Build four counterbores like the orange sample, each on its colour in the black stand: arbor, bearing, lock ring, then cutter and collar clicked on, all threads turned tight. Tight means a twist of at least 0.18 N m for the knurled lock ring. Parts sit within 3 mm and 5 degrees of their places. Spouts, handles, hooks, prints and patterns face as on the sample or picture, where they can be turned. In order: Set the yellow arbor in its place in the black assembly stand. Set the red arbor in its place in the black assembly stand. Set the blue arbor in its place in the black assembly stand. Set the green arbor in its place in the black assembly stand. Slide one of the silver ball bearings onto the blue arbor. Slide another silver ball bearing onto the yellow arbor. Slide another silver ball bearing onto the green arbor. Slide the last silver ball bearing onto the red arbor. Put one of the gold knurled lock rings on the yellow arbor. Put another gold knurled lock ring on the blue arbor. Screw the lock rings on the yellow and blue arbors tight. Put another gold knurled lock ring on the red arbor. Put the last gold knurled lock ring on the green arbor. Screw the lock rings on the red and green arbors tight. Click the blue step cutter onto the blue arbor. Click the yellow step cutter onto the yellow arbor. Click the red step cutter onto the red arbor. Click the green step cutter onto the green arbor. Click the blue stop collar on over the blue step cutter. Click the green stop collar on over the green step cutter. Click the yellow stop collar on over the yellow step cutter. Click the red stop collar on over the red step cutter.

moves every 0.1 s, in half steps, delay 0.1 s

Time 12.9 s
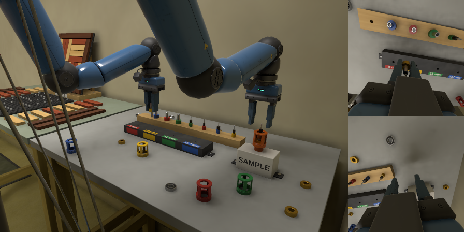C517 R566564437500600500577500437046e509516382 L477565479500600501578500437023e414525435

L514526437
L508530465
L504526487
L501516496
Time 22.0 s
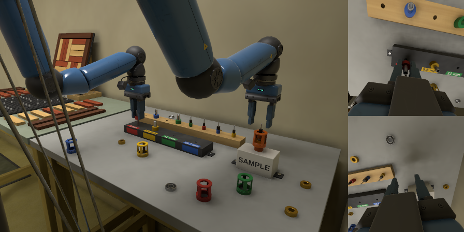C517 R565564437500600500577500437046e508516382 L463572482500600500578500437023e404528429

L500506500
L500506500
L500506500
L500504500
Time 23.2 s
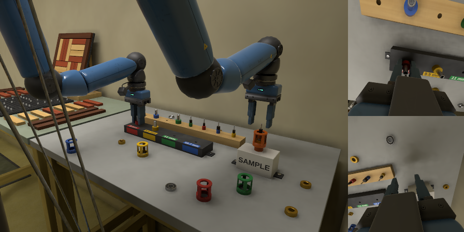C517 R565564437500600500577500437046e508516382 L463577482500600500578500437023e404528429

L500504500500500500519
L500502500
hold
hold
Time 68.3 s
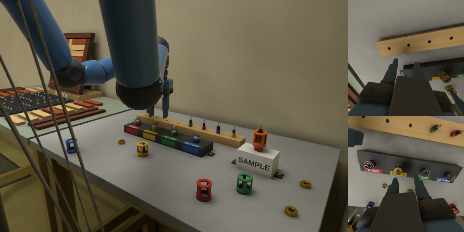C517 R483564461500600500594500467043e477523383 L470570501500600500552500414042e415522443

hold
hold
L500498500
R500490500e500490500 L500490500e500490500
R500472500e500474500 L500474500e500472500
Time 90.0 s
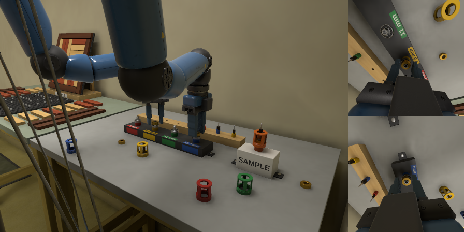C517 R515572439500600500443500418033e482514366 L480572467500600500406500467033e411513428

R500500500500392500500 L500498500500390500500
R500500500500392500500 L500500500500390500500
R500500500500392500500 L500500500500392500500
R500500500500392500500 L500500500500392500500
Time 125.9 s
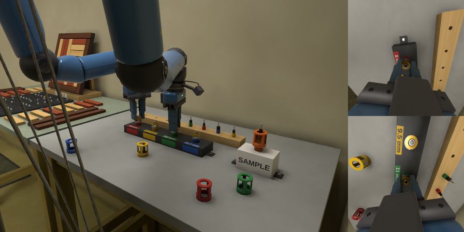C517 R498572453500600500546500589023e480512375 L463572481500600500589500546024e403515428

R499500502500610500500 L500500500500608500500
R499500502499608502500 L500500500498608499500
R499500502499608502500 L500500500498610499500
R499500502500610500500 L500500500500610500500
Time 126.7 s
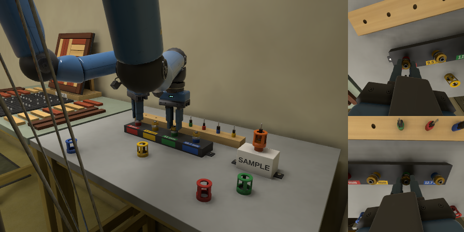C517 R497572453500600499584499445023e480512376 L462572481500600500537500407024e403515428

R501500502500608500500 L500502500500610500500
R501500502500610500500 L500502500500608500500
R502500501502610501500 L500502500500608500500
R502500501500608500500 L500502500500608500500
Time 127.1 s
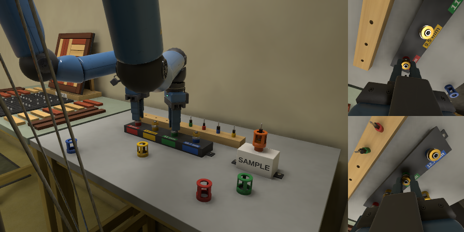C517 R497572453500600499515499401023e480512376 L462572481500600500456500410024e403515428

R502500501500608500500 L500502500500610500500
R502500501501610498500 L500502500500610500500
R502500501501610498500 L500502500500608500500
R502500501500608500500 L500502500500608500500
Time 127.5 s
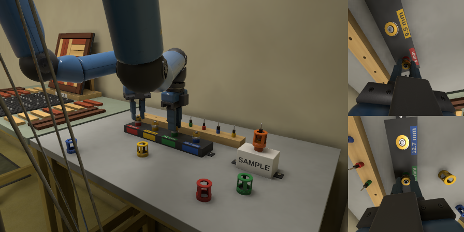C517 R497573453500600500437500422023e480512376 L462573481500600500404500473024e403515428

R502500501500608500500 L500502500500608500500
R500500500500602500500 L500502500500602500500
R500500500500562500500 L500502500500564500500
R500500500500520500500
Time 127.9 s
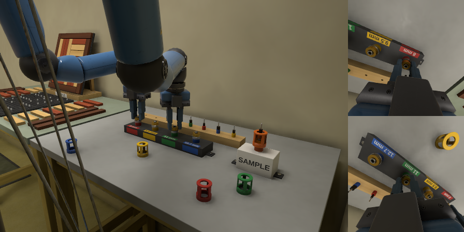C517 R498573453500600500400500493023e480512375 L463573481500600500414500551024e403515428

R500500500500504500500
hold
R500500500500500500510 L500502500500500500510
hold
hold
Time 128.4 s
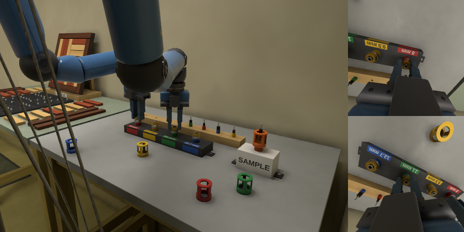C517 R498573453500600500400500502023e480512375 L463573481500600500420500559024e403515428

hold
hold
hold
L500498500
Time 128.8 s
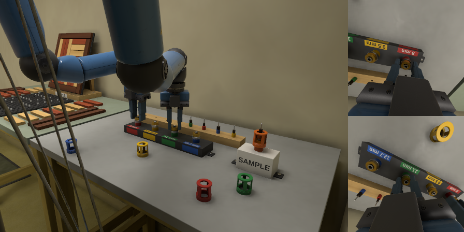C517 R498573453500600500400500502024e480512375 L463573481500600500419500559034e403515428

hold
R500500500500492500500 L500498500500492500500
R500500500500454500500 L500500500500452500500
R500500500500412500500 L500500500500412500500
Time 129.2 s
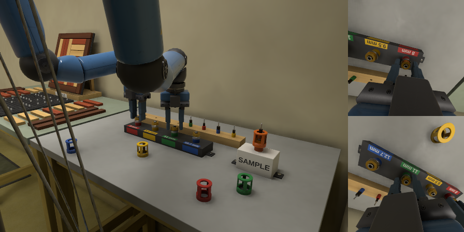C517 R498573453500600500400500494033e480512375 L463573481500600500415500553034e403515428

R500498500500394500500 L500500500500396500500
R500498500500392500500 L500498500500392500500
R500500500500392500500 L500498500500392500500
R501500498500392500500 L500500500500392500500
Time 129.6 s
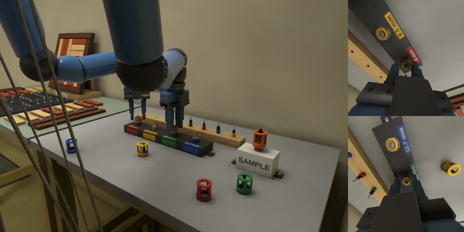C517 R498573453500600500434500425033e480512376 L463573482500600500403500476034e403515428

R501498498500392500500 L500500500500392500500
R500498500500392500500 L501498498500390500500
R500500500500392500500 L501498498500392500500
R500500500500392500500 L498500499500392500500
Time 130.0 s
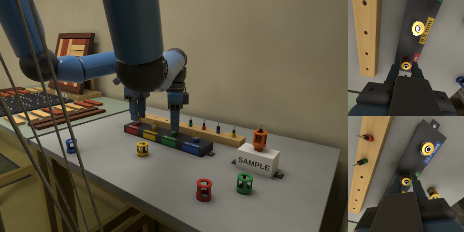C517 R498572453500600500512500401033e480512376 L463573481500600500453500412034e403515428

R498500499500390500500 L498500499500390500500
R498498499500390500500 L500498500500392500500
R500498500500392500500 L500498500498392499500
R500500500500392500500 L500500500498392499500
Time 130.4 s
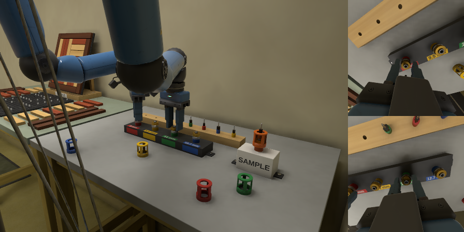C517 R498572453500600500582500443033e480512375 L463572481500600500533500406034e403515428

R500500500500392500500 L500500500500392500500
R500500500500392500500 L500498500500392500500
R500498500500392500500 L500500500500390500500
R500498500500392500500 L500500500500390500500
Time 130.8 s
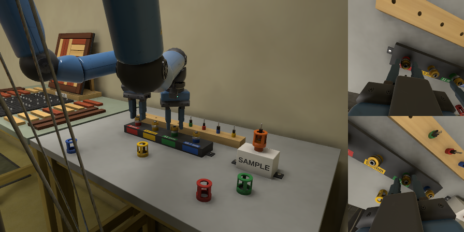C517 R498573453500600500598500522033e480512375 L463572482500600500592500462034e403515428

R500500500500390500500 L500498500500392500500
R501500498500392500500 L500498500500392500500
R500498500500392500500 L500500500500392500500
R500498500500392500500 L501500498500392500500
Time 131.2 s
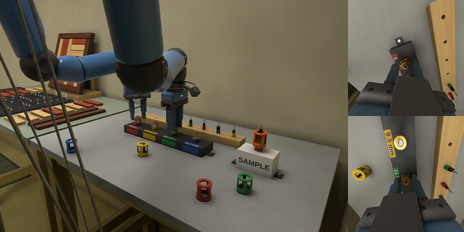C517 R498572453500600500549500587033e480512375 L463572482500600500590500543034e403515428

R500500500500390500500 L501498498500392500500
R500500500500392500500 L500498500500392500500
R500500500500392500500 L500500500500392500500
R498498499500390500500 L500500500500390500500
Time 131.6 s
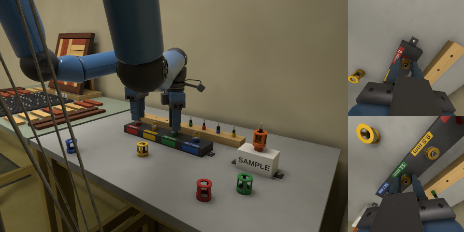C517 R498572453500600500468500595033e480512376 L463572481500600500529500596034e403515428

R498498499500392500500 L500500500500390500500
R501500498502400501467 L498498499500400500466
R501500498502438501500 L498498499500438500500
R500500500500478500500
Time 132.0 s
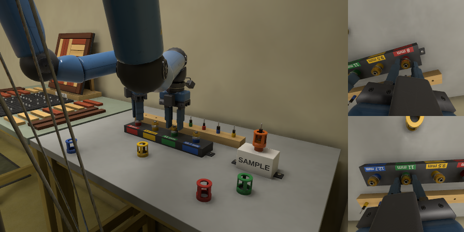C517 R498572453500600500412500547032e480512375 L462572482500600500454500589032e403515428

hold
R500500500500508500500 L500500500500508500500
R500500500500548500500 L500500500500546500500
R500500500500588500500 L500502500500588500500
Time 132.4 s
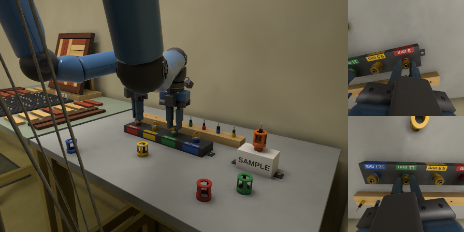C517 R498572453500600500413500549023e480512375 L463572481500600500457500590023e403515428

R500500500500606500500 L500502500500606500500
R500502500500608500500 L500502500500608500500
R500502500500608500500 L500502500500608500500
R500502500500610500500 L500502500500610500500
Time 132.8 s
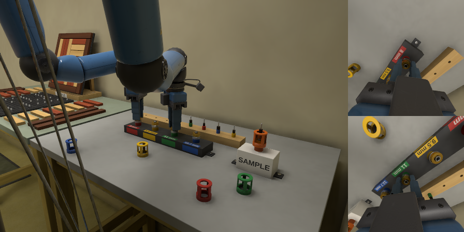C517 R498572453500600500475500597023e480512375 L463572481500600500535500594023e403515428

R500502500500610500500 L500504500500610500500
R500504500500608500500 L500504500500608500500
R500504500500608500500 L500504500500608500500
R500504500500608500500 L500504500500608500500
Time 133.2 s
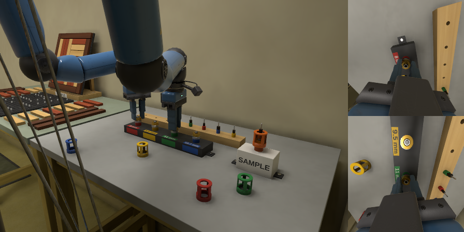C517 R498572453500600500555500584023e480512375 L462572481500600500593500537023e403515428

R500504500500608500500 L500506500500608500500
R500504500500610500500 L500506500500610500500
R499506502500610500500 L500506500500610500500
R499506502500608500500 L500506500500608500500
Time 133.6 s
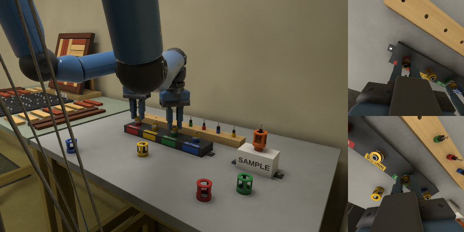C517 R498572453500600500597500525023e480512375 L462572481500600500594500465023e403515428

R500506500500608500500 L500506500499608502500
R500506500500608500500 L500508500499608502500
R502508501500608500500 L500508500498608499500
R502508501500610500500 L500508500500610500500
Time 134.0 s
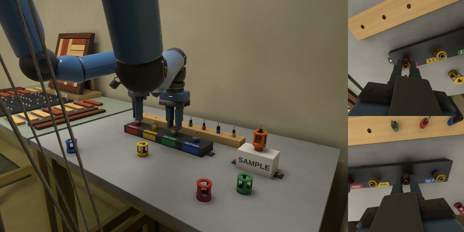C517 R497572453500600500578500437023e480512376 L462572481500600500527500404023e403515428

R502508501500610500500 L500508500500610500500
R502508501500608500500 L500510500499608502500
R502508501500608500500 L500510500499608502500
R502508501500610500500 L500510500500610500500
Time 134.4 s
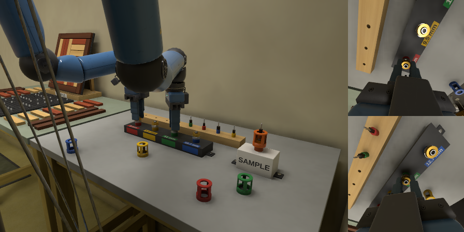C517 R497572453500600500516500401023e480512376 L462572481500600500456500410023e403515428

R500508500500610500500 L500510500500610500500
R500508500500608500500 L500510500500608500500
R500508500500608500500 L500510500500608500500
R500508500500610500500 L500510500498610499500
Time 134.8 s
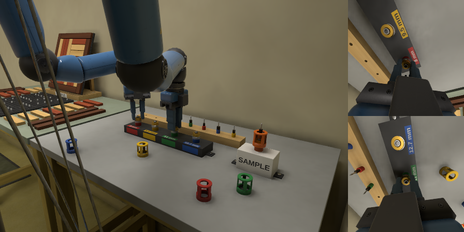C517 R497572453500600500429500429023e480512376 L463572481500600500402500483023e403515428

R500508500500610500500 L500510500498610501500
R500508500500602500500 L500508500500602500500
R500508500500562500500 L500508500500562500500
L500508500500520500500
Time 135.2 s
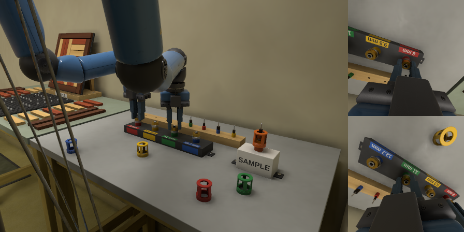C517 R497573453500600500400500498023e480512375 L463573481500600500417500556023e403515428

hold
hold
R500506500 L500506500
R500504500500500500515 L500504500499500502523
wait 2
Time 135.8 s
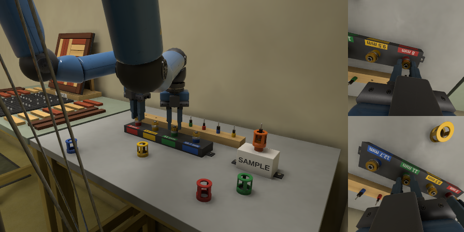C517 R497573453500600500400500502023e480512375 L463573481500600500419500559023e403515428

hold
R500498500
hold
R500496500 L500496500
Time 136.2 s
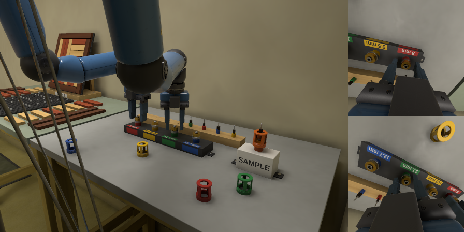C517 R498573453500600500400500502038e479512375 L463573481499600500419500559046e403515428

R502486501500496500500 L498484499500496500500
R504476501500490500500 L497474497500490500500
R510474501500474500500 L488472490500474500500
R518474501498456499500 L478474481500456500508
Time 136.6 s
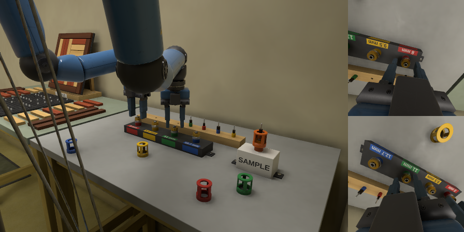C517 R498570453500600500400500498038e480512375 L462570481500600500417500556046e403515428

R530480505498442499500 L467484471500444500500
R540488506500434500500 L457492462500438500500
R548494508500426500500 L450498456500430500500
R552496509500420500500 L449500456500424500500
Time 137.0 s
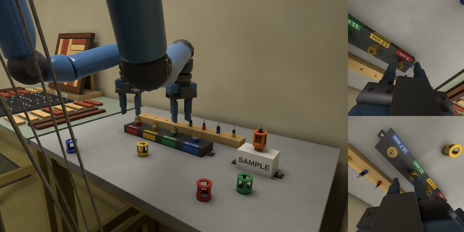C517 R504566454500600500409500458038e482511378 L455566475500600500402500519046e396516422

R556496508500416500500 L449500456500420500500
R558496509500414500500 L447500453500416500500
R555498510500412500500 L447500453498414499500
R553498510500410500500 L447502455498412499500
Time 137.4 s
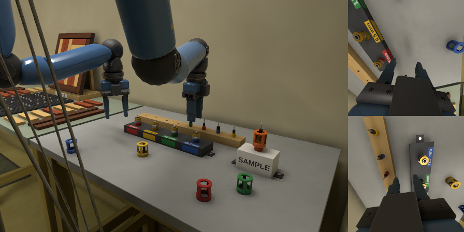C517 R517565457500600500453500412038e487509382 L444566465500600500409500458054e385517411

R554496508500412500500 L449502456499410502500
R552496507501414498500 L449500454499408502500
R548498508501418498500 L447500453500410500500
R541500508500424500500 L447500455500412500500
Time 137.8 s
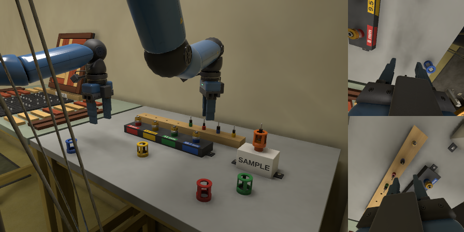C517 R529565458500600500518500402038e493505387 L432566455500600500457500410054e373514401

R532502505500430500500 L449502456500414500500
R524506503500438500500 L449504456500418500500
R516510503500452500500 L454510459500424500500
R508512502500466500500 L460518465500428500500
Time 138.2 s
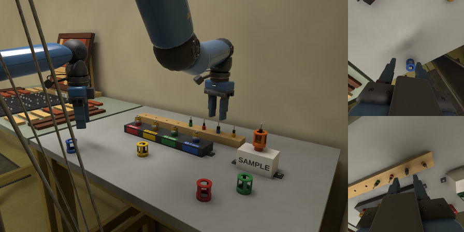C517 R536565460500600500566500425038e497502391 L420566445500600500521500402054e362508390

R502508501501482498500 L472526475500434500500
R502502501501494498500 L482530484498440499500
L492526493498454499500
L497520497499466502500
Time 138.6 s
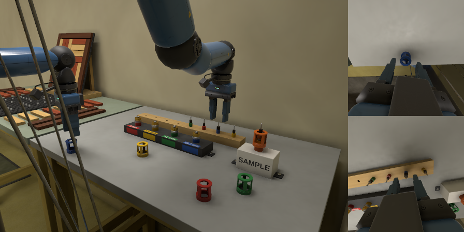C517 R537567460500600500578500437038e498502391 L414572439500600500567500425054e356504384

L500510500499482502500
L500502500500496500500
hold
hold
